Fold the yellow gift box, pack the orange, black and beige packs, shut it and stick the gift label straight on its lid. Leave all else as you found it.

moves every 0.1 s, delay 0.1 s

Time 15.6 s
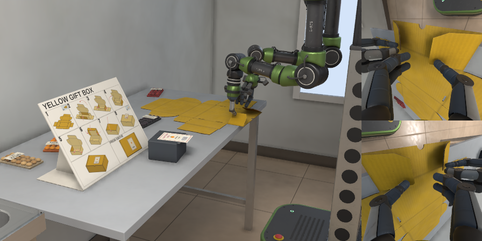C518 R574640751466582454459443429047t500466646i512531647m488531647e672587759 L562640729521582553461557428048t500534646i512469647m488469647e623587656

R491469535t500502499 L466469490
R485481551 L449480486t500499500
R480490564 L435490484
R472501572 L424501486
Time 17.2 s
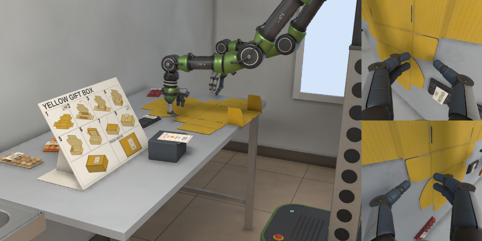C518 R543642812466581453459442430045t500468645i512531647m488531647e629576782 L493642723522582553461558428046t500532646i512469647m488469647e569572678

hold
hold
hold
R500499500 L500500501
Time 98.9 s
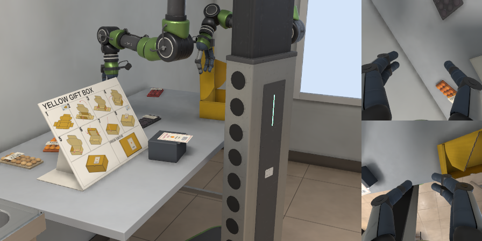C518 R523594710500600500554500584039t500471645i512528647m488527646e604550679 L421612692483586547525550417094t500556646i512445647m488446646e492556625

L468510482487537505500
L469510480486537505500
L470510477486537504500
L471510475486537504500
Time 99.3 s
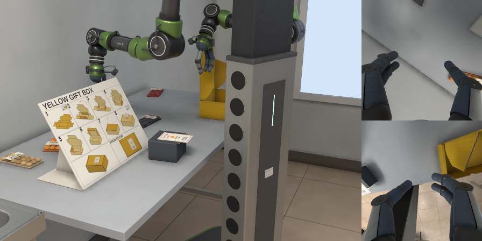C518 R523594710500600500554500584039t500471645i512528647m488527646e604550679 L410615687496592540487539409094t500556646i512445647m488446646e485555630

L472510472486538504500
L473511471486538503500
L474511469485537503500
L474512469485537502500
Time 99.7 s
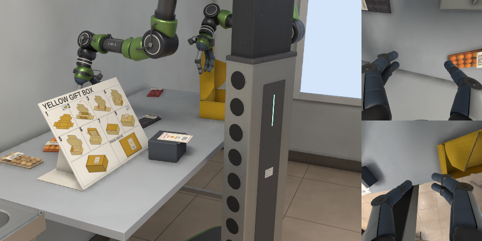C518 R523594710500600500554500584039t500471645i512528647m488527646e604550679 L401619679506597525449524418094t500556646i512445647m488446646e479554632

L475512468484536502500
L475512468484536502500
L475512468483536502500
L475512467482536501500
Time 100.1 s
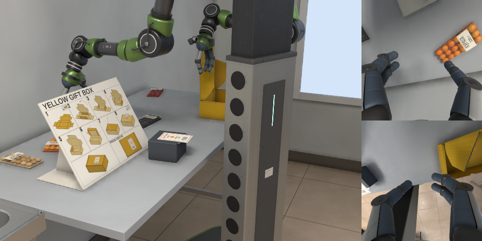C518 R523594710500600500554500584039t500471645i512528647m488527646e604550679 L393623668511599505420511441094t500556646i512445647m488446646e476553633

L475513467481536501500
L475512468481535501500
L476512469482533501500
L479511472484529501500
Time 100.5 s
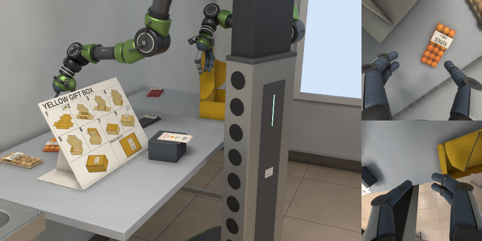C518 R523594710500600500554500584039t500471645i512528647m488527646e604550679 L385627658507598481403503476094t500556646i512445647m488446646e473553634

L485507479488521501500
hold
hold
hold
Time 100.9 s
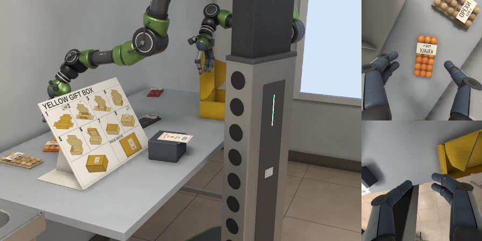C518 R523594710500600500554500584039t500471645i512528647m488527646e604550679 L379630650500594466400500502094t500556646i512445647m488446646e471552633

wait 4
L501499500
hold
hold
L498508499501500500500t500496500i500505500m500506500
L495518499502501500500
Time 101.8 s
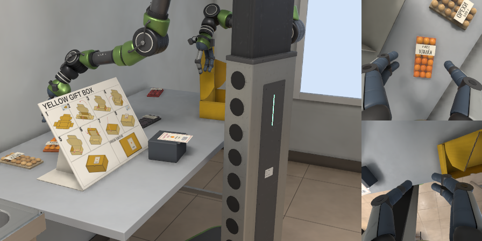C518 R523594710500600500554500584039t500471645i512528647m488527646e604550679 L379630650499594466400500503094t500556646i512445647m488446646e472552633

L492529498503501500500t500496500i500505500m500506500
L491535498503501500500t500496500i500505500m500506500
L494540498t500495500i500505500m500506500
L496540499502501500500i500505500m500506500
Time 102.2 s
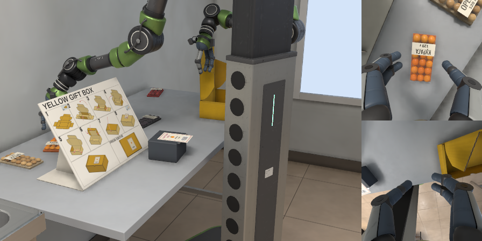C518 R523594710500600500554500584039t500471645i512528647m488527646e604550679 L376639649499595468400500504081t500551646i512452647m488453646e467551635

L499537499t500495500i500505500m500505500
L500531499t500495500i500505500m500505500
L501521499t500495500i500505500m500505500
Lt500495500i500505500m500500501
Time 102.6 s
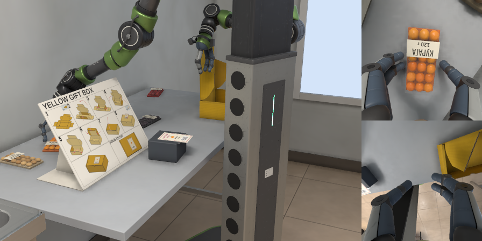C518 R523594710500600500554500584039t500471645i512528647m488527646e604550679 L375651649499595469400501504070t500545646i512457646m488459646e459547638

Lt500501500i500505500m500499500
Lt500499500i500501500m500501500
Lt500494500i500504500m500506500
Lt500487499i500507500m500509500
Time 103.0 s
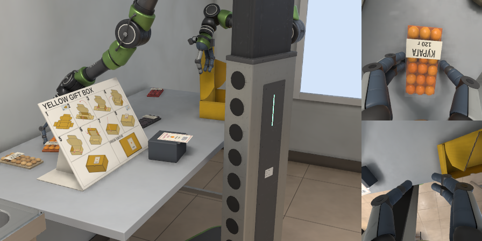C518 R523594710500600500554500584039t500471645i512528647m488527646e604550679 L375653649499595469400501504068t500545646i512460647m488460646e456546639

Lt500485498i500510499m500511499
Lm500512499
Lt500486498i500512499m500513499
hold
hold
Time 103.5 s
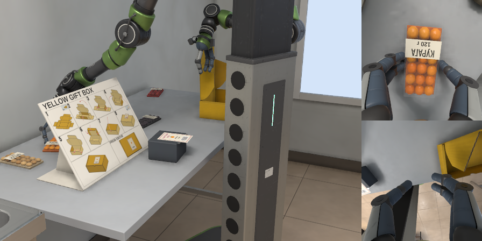C518 R523594710500600500554500584039t500471645i512528647m488527646e604550679 L375653649500595469400501504065t500542645i512460647m488460646e455546639

R497503499504489502500t500491500i500508500m500509500 L501495500
R492508500508478505500t500483500i500516500m500518500 L501490500
R489511500511469507500t500476500i500524500m500524500 L501486500
R488512500513466508500t500480500i500520500m500521500 L502483499
R487512499513465508500 L502482499
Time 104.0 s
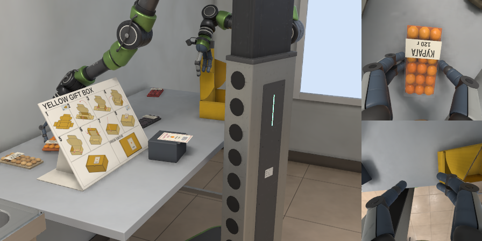C518 R521595711497600505543497590061t500460646i512538647m488538647e604550681 L375651649499595469400501504065t500542645i512460647m488460647e458547638

R487513499513464507500 L502481499
R487513500512464507500m500502500 L501480500
R487513501512464507500 L501480500
R486513501512464507500 L500480501
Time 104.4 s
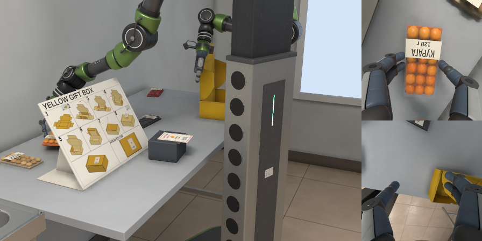C518 R516600711483597516501484599093t500444646i512554647m488555647e604551685 L375645649499595469400500504065t500542645i512460647m488460647e463549636

R486513501512464507500 L501481501500499500500
R486513501512464506500 L504483503501497500500
R486512501512464506500 L506486506501494500500
R486512501511464506500 L508488508502492500500
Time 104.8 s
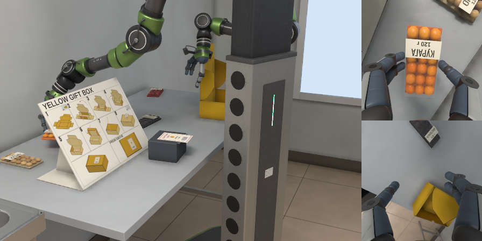C518 R511604712469593519466470589093t500444646i512554647m488555647e603551687 L375640649499595469400500503065t500542645i512460647m488460647e466551635

R485512502511463505500 L508490510502491501500
R485512502511463505500 L509491511503490501500
R485512502511463505500 L510491512503489501500
R485511502511463504500 L511492513503488500500
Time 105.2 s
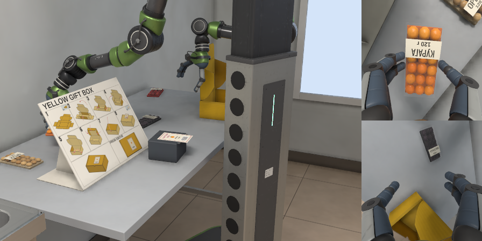C518 R505608712457589515436458564093t500444646i512554647m488555647e601552689 L378637652501596472400500494065t500542645i512460647m488460647e467551635

R485511502511463504500 L512493515503488500500
R484511503511463503500 L513493516503487501500
R484511503511463503500 L513493517503487501500
R484510503511463502500 L514493517503486501500
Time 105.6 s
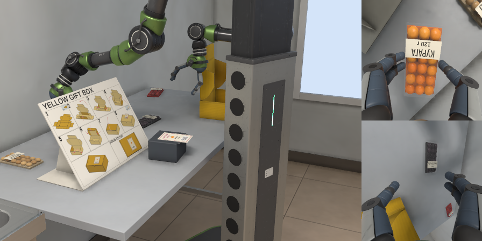C518 R500611713448585506419449529093t500444646i512554647m488555647e597553691 L381634657504597475402500481065t500542645i512460647m488460647e468551636

R483510503511463502500 L514494517503486501500
R483510503511463501500 L515494517504486501500
R483509503511463500500 L515494517504486501500
R483509503511463500500 L515494517503486501500
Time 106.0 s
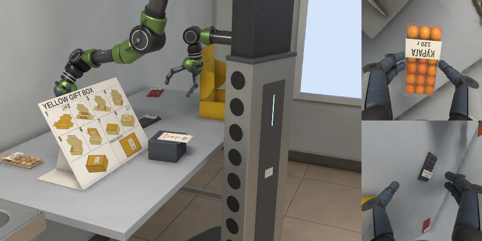C518 R494615714446584494417446489093t500444646i512554647m488555647e593554692 L385633663507598480406499466065t500542645i512460647m488460647e469551638

R483509503511463499500 L515494518503486501500
R482509503511463499500 L515494518503487502500
R482508503511463499500 L515494518503487502500
R482508503511463498500 L515494517503487502500
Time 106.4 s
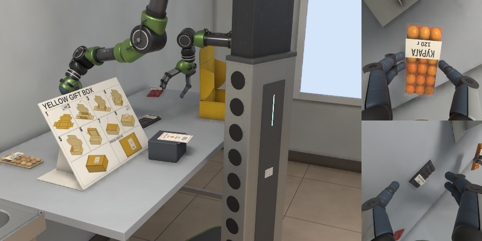C518 R488618715451586483429450450093t500444646i512554647m488555647e586555694 L390631669508598484412499452065t500542645i512460647m488460647e469551639

R482508503511463498500 L515494518503486502500
R481508503511463497500 L515494518503486502500
R481507503511463497500 L515494518503486502500
R481507503512463497500 L515494518503486502500
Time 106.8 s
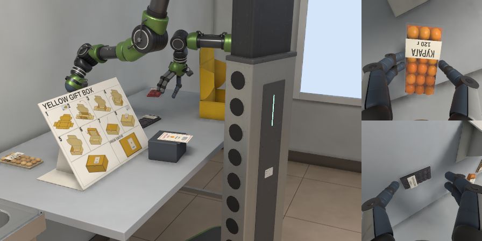C518 R482621715462589475455459421093t500444646i512554647m488555647e579556696 L394630674507599489420499440065t500542645i512460647m488460647e470551641

R481507503512464496500 L515494518503486502500
R481507502512464496500 L515495518503486502500
R481507502512464496500 L515495517502487502500
R481507501513464496500 L515495517502487502500
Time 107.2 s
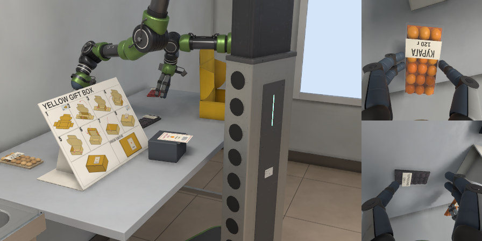C518 R476623716476594474489471405093t500444646i512554647m488555647e572556698 L398628680506600493430499428065t500542645i512460647m488460647e471551643

R481506501513464496500 L515494517502487502500
R480506501513464495500 L515494517502487503500
R481506501513464495500 L514494516502488503500
R480507501513464495500 L513495515502488502500
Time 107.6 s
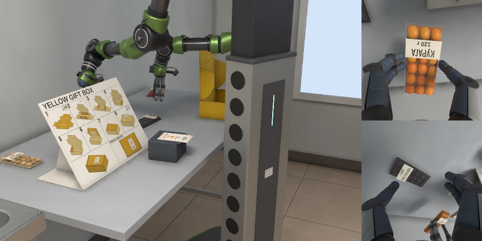C518 R470626717491598481526484405093t500444646i512554647m488555647e565555699 L403627686504600496441499419065t500542645i512460647m488460647e472550644

R481507501514464495500 L512495514502489502500
R481507500514464495500 L511495513502490502500
R481506499514465495500 L511496512502492502500
R481506499514465495500 L510496511501492501500
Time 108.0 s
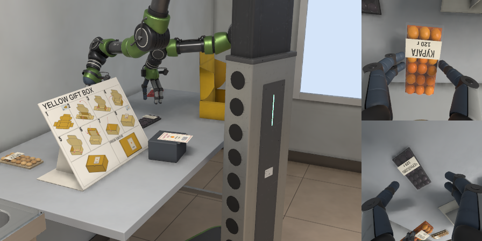C518 R464628718502600494561494421093t500444646i512554647m488555647e558554699 L406626691502600498452500412065t500542645i512460647m488460647e472550646

R482506499513467496500 L509496509501493501500
R487504499510475497500 L507497507501495501500
hold
hold
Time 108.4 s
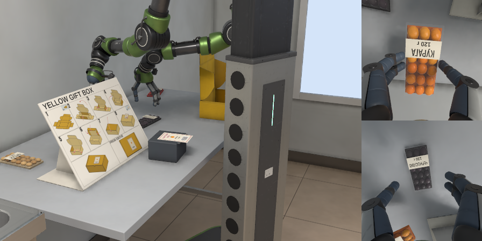C518 R459630718507599509583499445093t500444646i512554647m488555647e553553698 L409625694501600500458500409065t500542645i512460647m488460647e472550647

hold
hold
R502500500
R502501500t500504500i500497500m500496500
R502509500t500505500i500496500m500495500
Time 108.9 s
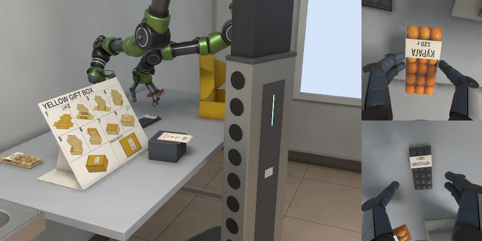C518 R457631718507599513588500452093t500444646i512554647m488555647e552553698 L409625695500600500460500408065t500542645i512460647m488460647e472550647

R502518501t500505500
R501529501t500505500i500496500m500495500
R501536501t500505500i500496500m500495500
R501539501t500505500i500496500m500495500
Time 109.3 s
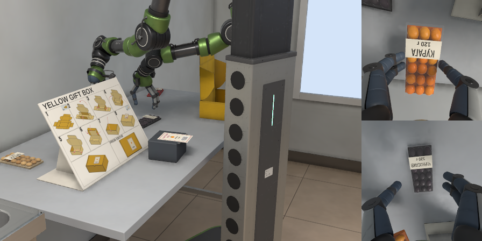C518 R457635718507599512588500452083t500449646i512550647m488550647e551552698 L409625694500600500460500408065t500542645i512460647m488460647e472550647

R501540501t500505500i500496500m500495500
R501536500t500505500i500496500m500495500
R502530499t500505500i500496500m500495500
R502520499t500505500i500496500m500495500
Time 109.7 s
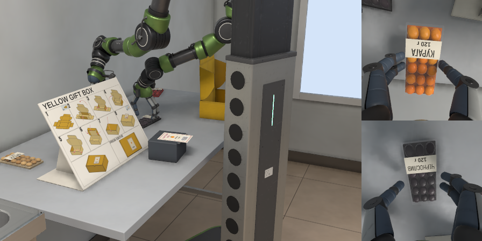C518 R457647719507599513588500452074t500455646i512546647m488545647e544550699 L409625695500600500460500408065t500542645i512460647m488460647e472550647

Rt500505500i500495500m500499500
Rt500499500i500495500m500501500
Rt500502500i500499500m500498500
Rt500508499i500495499m500494500
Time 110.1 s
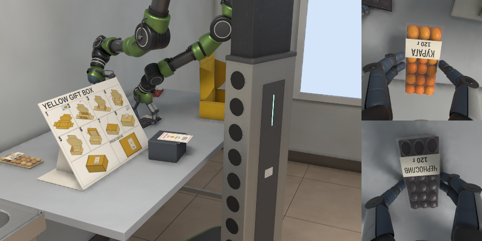C518 R457653718507599512588500452067t500458646i512542647m488543646e540549699 L409625694500600500460500408065t500542645i512460647m488460647e472550647

Rt500514498i500492499m500490499
Rt500515498i500490499m500489499
Ri500489499m500488499
Rt500514498m500487499
hold
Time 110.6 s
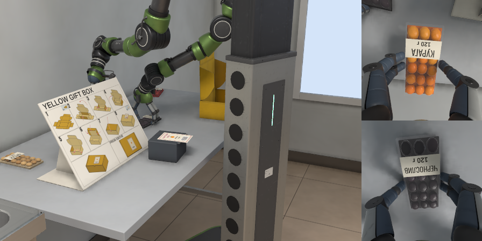C518 R457653718507599512588500452065t500460645i512542647m488542646e540549699 L409625694500600500460500408065t500542645i512460647m488460647e472550647

hold
R501487500 L502502500501493500500
R501473500 L503505501502486499500
R501459500500502501500 L504508502502481498500
R504455500499506501500 L505508502502479498500
R509462499496517501500 L505508502503478498500
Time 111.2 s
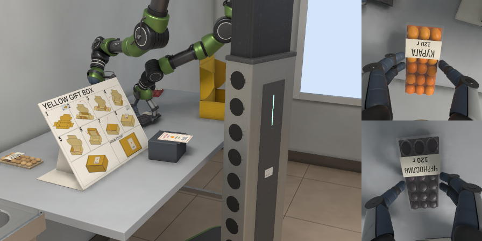C518 R457647719507599512587500451064t500460645i512542647m488542646e545551699 L410627695501600502470502405065t500542645i512460647m488460647e471549648

R514474499494528501500 L506509502503478498500
R518485497492536501500 L505509502503478498500
R519491496492540501500 L505509503503478498500
R520494496492541502500 L505509502503478498500
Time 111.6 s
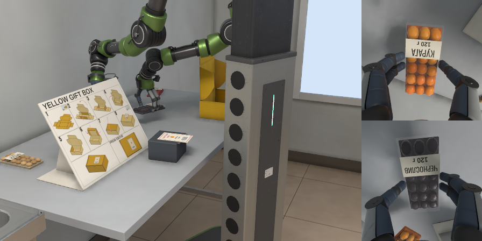C518 R461638718507600505573498432064t500460645i512542647m488542646e551552698 L411630696502600505494506400065t500542645i512460647m488460647e468548650

R521495495492542502500 L505508502503478498500
R523496494493542502500 L505507502504479498500
R523497494493542502500 L506507502504479498500
R523497493493542502500 L506507501503478498500
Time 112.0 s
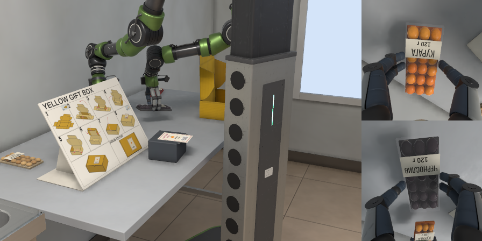C518 R467636716505600493536492407064t500460645i512542647m488542646e553553698 L412633697503600509518509402065t500542645i512460647m488460647e466547651

R523497493493542502500 L506506501503478498500
R523497492493542502500 L506505502503478499500
R523497492493542501500 L506505502504479498500
R523497492493542501500 L507504501504479498500
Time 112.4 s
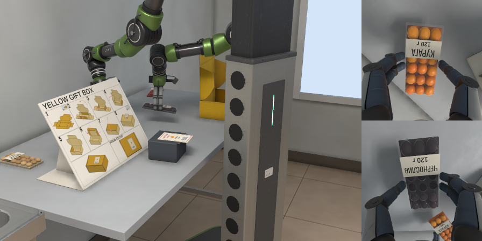C518 R474635714497599485491485402064t500460645i512542647m488542646e557554698 L414635698502599514541512410065t500542645i512460647m488460647e464547651

R523497491493542501500 L507503500503478498500
R523497490494542501500 L507501500503478498500
R522497490494542502500 L507500501503478498500
R522497490494542501500 L507499500503478498500
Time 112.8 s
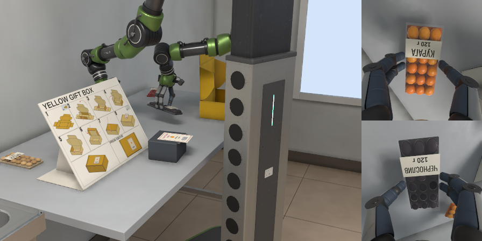C518 R480635711487597481448477418064t500460645i512542647m488542646e562555698 L416637698500598517561514422065t500542645i512460647m488460647e465547649

R521496490494542501500 L508498500503478498500
R520495490494542501500 L508497499503478498500
R520495490494542501500 L508496500503479497500
R520495490494542501500 L509495499503479497500
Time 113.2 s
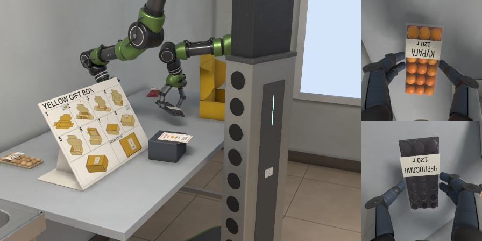C518 R487634708477596484418472451064t500460645i512542647m488542646e569555698 L417637698498598520579514440065t500542645i512460647m488460647e467549646

R520494489493542501500 L509493499503479497500
R519493489493542501500 L509492498502478497500
R518493489493542500500 L510491498502478497500
R518493490494542500500 L510490498502478497500
